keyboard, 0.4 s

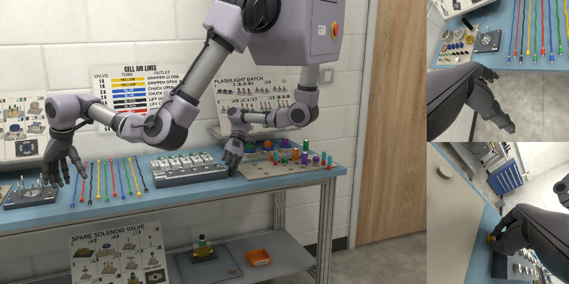R 53 522 1348, -40 91 -13, 6 -12 -99, 3, tips 15 33 125, 21 58 127, 5 43 74, -11 40 66, -27 38 59. L -431 381 963, 32 93 -19, 78 -37 -51, 96, tips 15 12 123, 26 -105 124, 5 -106 125, -16 -106 122, -40 -102 103. Base. Camera 1402, -1 28 96, 100 3 0

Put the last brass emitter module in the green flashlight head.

R> d19 r6 w7 x3 thumb 0 6 -2 index -1 -7 -3 middle 0 0 -2 ring 0 0 -3 little 0 0 -2
